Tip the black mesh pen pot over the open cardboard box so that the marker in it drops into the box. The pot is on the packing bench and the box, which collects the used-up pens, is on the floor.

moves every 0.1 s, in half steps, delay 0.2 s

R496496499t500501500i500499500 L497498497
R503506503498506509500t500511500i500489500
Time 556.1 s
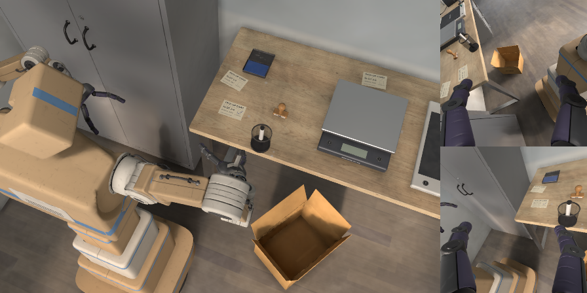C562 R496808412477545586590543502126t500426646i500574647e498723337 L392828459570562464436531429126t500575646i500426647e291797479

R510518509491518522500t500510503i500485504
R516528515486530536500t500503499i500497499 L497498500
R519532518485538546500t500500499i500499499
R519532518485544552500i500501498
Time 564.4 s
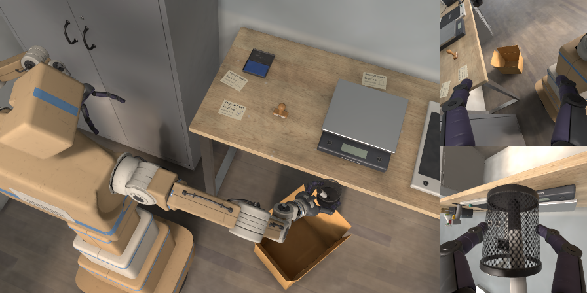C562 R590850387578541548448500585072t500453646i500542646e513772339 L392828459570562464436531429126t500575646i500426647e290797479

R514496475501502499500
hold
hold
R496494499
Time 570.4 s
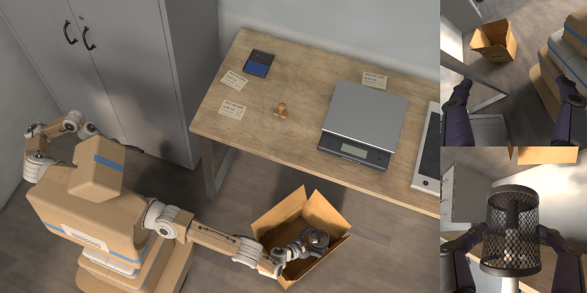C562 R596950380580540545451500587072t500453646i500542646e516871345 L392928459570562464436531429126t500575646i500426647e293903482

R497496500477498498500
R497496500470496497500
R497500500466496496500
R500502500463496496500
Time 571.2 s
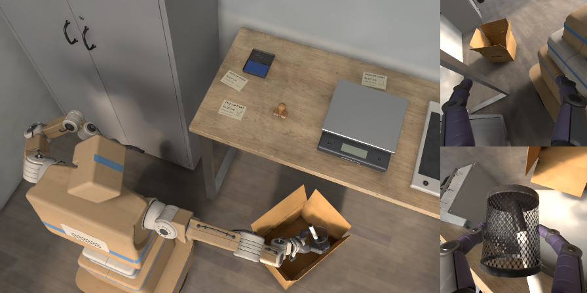C562 R596952380580552529448537577072t500453646i500542646e517864348 L392928459570562464436531429126t500575646i500426647e293903482

R506502497464496497500
R506502497462496498500
R508498497463496496500
R508498497463496496500
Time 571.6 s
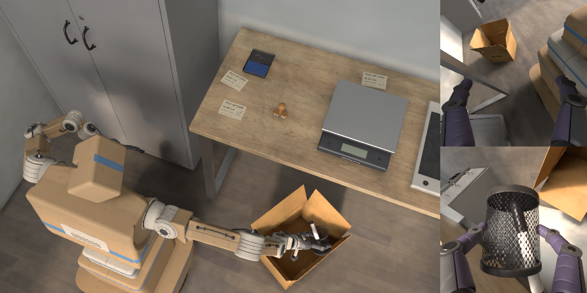C562 R598953379581557516447558562072t500453646i500542646e517864349 L392928459570562464436531429126t500575646i500426647e293903482

R507500495462496498500
R507498495463496496500
R508498497464496495500
R508498497464496497500
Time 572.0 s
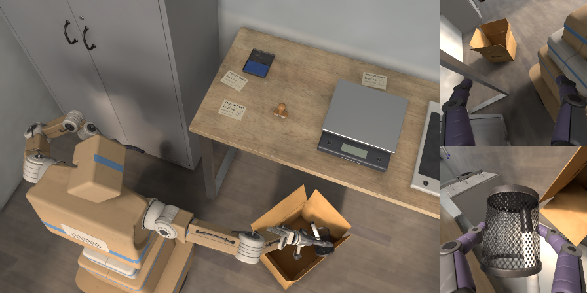C562 R600954378582557503447574542072t500453646i500542646e517869348 L392928459570562464436531429126t500575646i500426647e293903482

R508498497464496497500
R507496495463496496500
R507498495463496496500e496544513
R506498497463496496500
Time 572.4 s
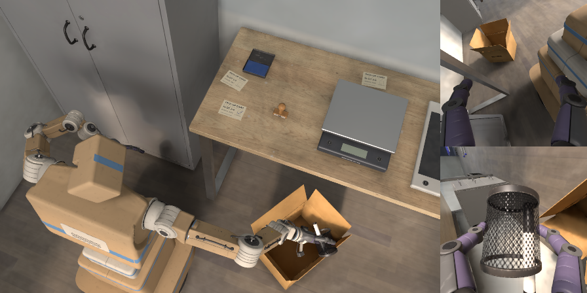C562 R602955377583555492448582522072t500453646i500542646e516875348 L392928459570562464436531429126t500575646i500426647e293903482

R506498500464496495500
R503500497463496496500
R501498499463494496500
R500496500463494496500
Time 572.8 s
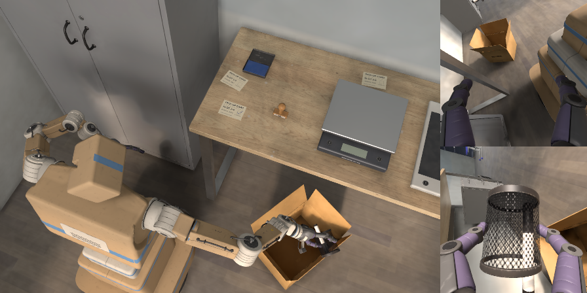C562 R604955376585548479450586494072t500453646i500542646e515885351 L392928459570562464436531429126t500575646i500426647e293903482

R499494499464496495500
R497496500466496496500
R497496500469496496500
R497496500471496496500
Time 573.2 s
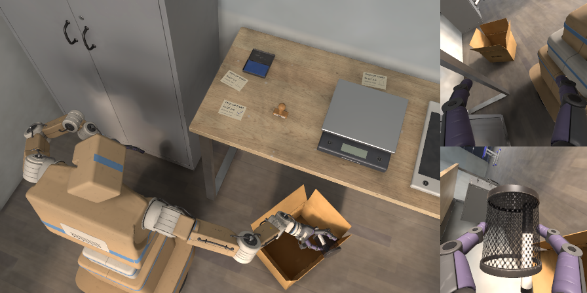C562 R604955376587539471452583470072t500453646i500542646e515890355 L392928459570562464436531429126t500575646i500426647e293903482

R496498499473496497500
R497496497474496498500
R497496500474496498500
R497496500474496496500
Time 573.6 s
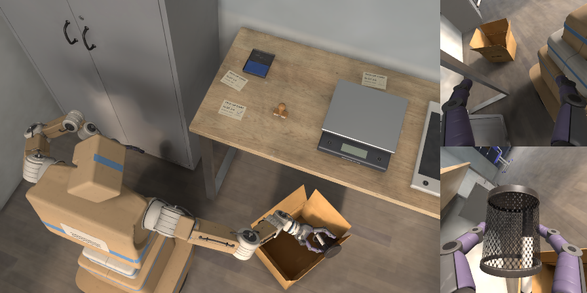C562 R604955376589531466455575452072t500453646i500542646e514893359 L392928459570562464436531429126t500575646i500426647e293903482

R497498500474496496500
R497498500476496497500
R499496499480498498500
R497496500489498498500
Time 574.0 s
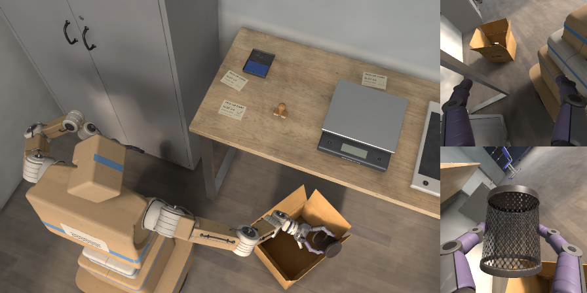C562 R604955377590523464458567439072t500453646i500542646e514895362 L392928459570562464436531429126t500575646i500426647e293903482

hold
R497494497500500500500
hold
hold
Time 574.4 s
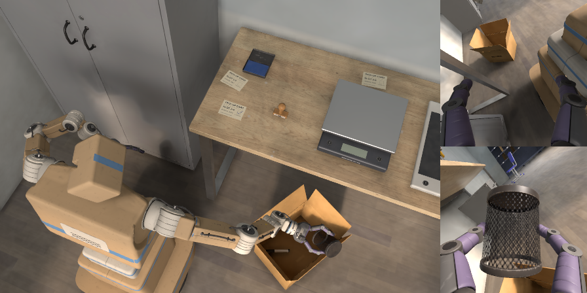C562 R604955377591520463459563434072t500453646i500542646e514897364 L392928459570562464436531429126t500575646i500426647e293903482

hold
hold
hold
hold
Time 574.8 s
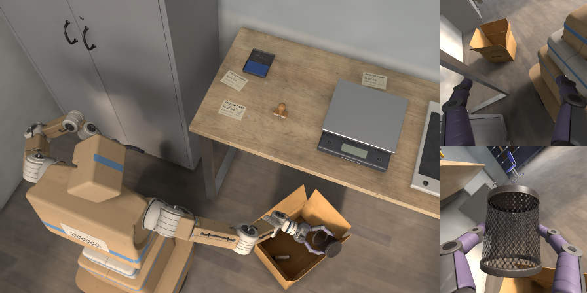C562 R604955376591520463459563434072t500453646i500542646e514897364 L392928459570562464436531429126t500575646i500426647e293903482

hold
hold
hold
hold
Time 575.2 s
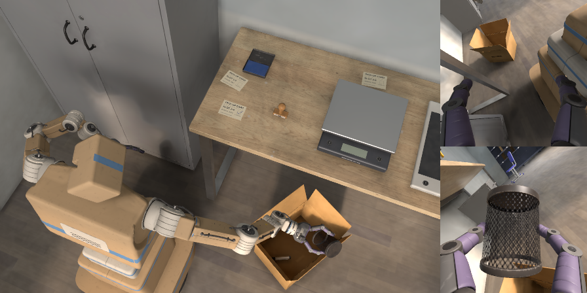C562 R604955376591520463459563434072t500453646i500542646e514897364 L392928459570562464436531429126t500575646i500426647e293903482

hold
hold
hold
hold
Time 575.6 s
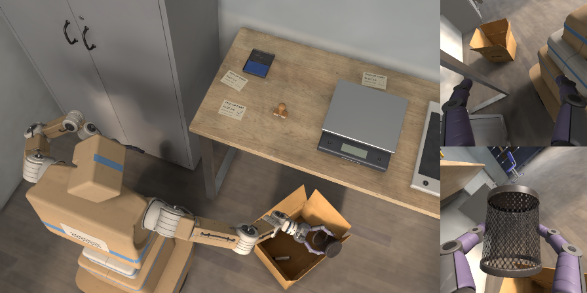C562 R604955376591520463459563434072t500453646i500542646e514897364 L392928459570562464436531429126t500575646i500426647e293903482

hold
hold
hold
hold
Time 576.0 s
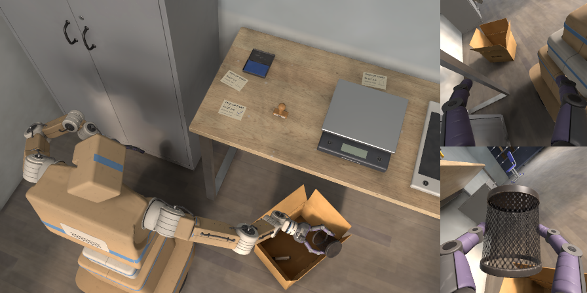C562 R604955376591520463459563434072t500453646i500542646e514897364 L392928459570562464436531429126t500575646i500426647e293903482

hold
hold
hold
R496466499501500501500
R496434499506498503500
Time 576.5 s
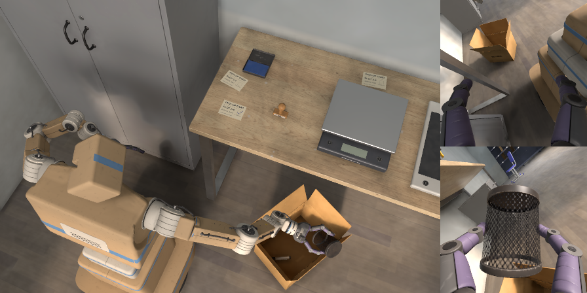C562 R604955376591520463459563434072t500453646i500542646e514897364 L392928459570562464436531429126t500575646i500426647e293903482

R494406497512498505500
R494392497516496509500
R494382500520494510500
R494380503522492512500
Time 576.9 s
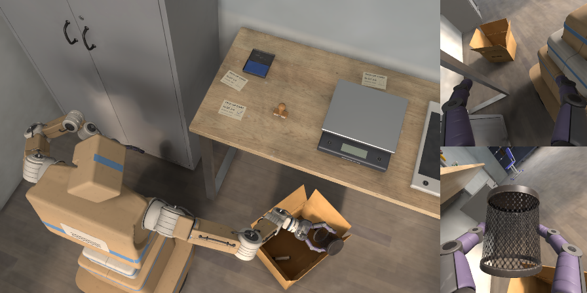C562 R604941376591525466458565437072t500453646i500542646e516887356 L392928459570562464436531429126t500575646i500426647e293903482

R493378502522494512500
R491378498522496515500
R493378496523496516500
R494378495526496516500e476424470
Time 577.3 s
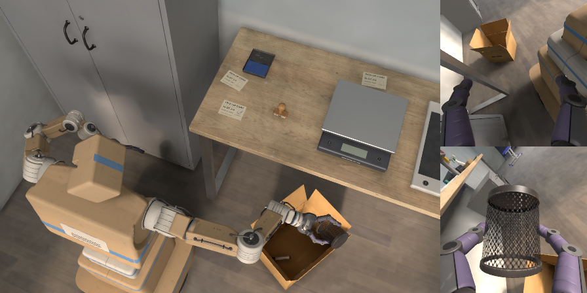C562 R603915377589539477455571446072t500453646i500542646e517860347 L392928459570562464436531429126t500575646i500426647e293903482

R493382496525496517500e474450469
R493382496525496517500e479460478
R493382499526496519500e485466492
R490382502526496519500e486454506
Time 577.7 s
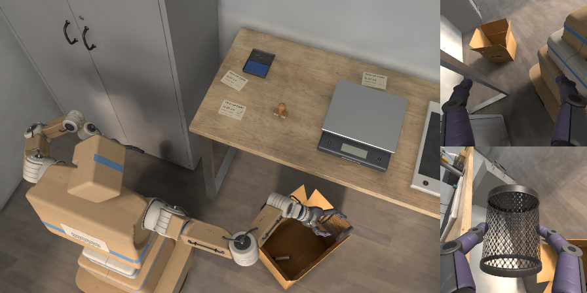C562 R602890377584553489447574458072t500453646i500542646e511846341 L392928459570562464436531429126t500575646i500426647e293903482

R483388509528498520500e477424522
R475390521528498520500e472410537
R465396538529498518500e470414545
R456408552531498520500e467420551
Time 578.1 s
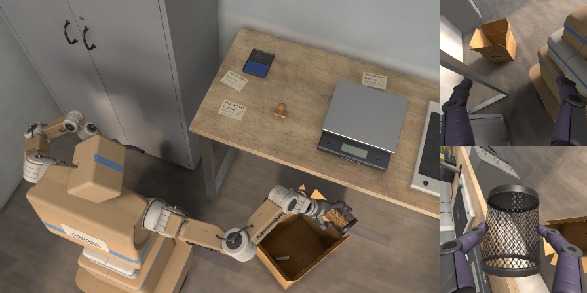C562 R598867379575566502437572472072t500453646i500542646e507832344 L392928459570562464436531429126t500575646i500426647e293903482

R446428565529498521500e470436551
R440446575531498523500e477454546
R437466578531500523500e482468532
R436480577531502523500e488482519
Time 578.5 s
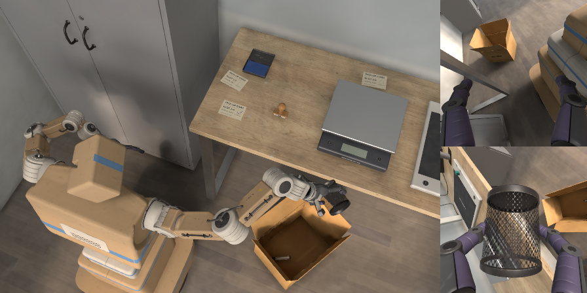C562 R588852393564575518426566487072t500453646i500542646e500818354 L392929459570562464436531429126t500575646i500426647e293903482

R437492575531502523500e496494510
R437500575532502524500e499498501
R440500575532504524500e503502497
R440500572531506523500
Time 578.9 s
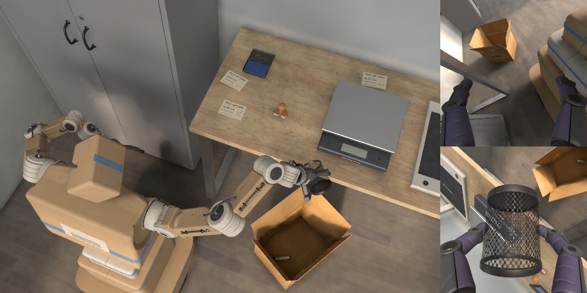C562 R574850411551578535416554502072t500453646i500542646e498815356 L392928459570562464436530429126t500575646i500426647e293903482

R441502571531506523500
R444500568532506521500
R444500568532506521500
R445500566532506521500
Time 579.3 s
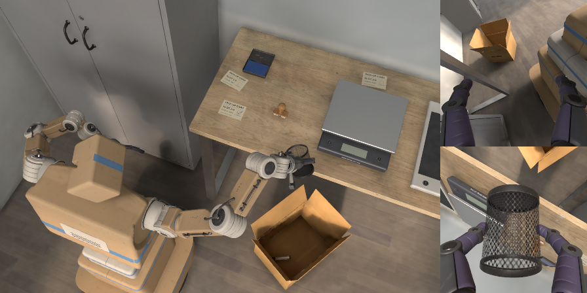C562 R562851427541576550409538517072t500453646i500542646e500818354 L392928459570562464436531429126t500575646i500426647e293903482

R445502566532508521500
R446504565533510520500
R448508563532510518500
R449512562532510518500
